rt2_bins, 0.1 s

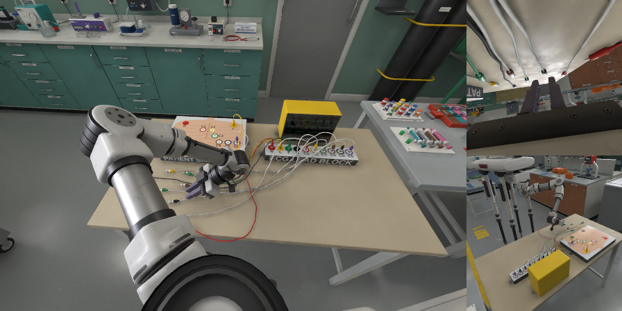R 641 57 868, 3 80 -59, -100 2 -1, 17. Base. Camera 247 -18 1471, 66 -15 -74, -22 -98 0

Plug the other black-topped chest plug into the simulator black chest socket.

0 128 128 128 128 128 128 215 128 128 128
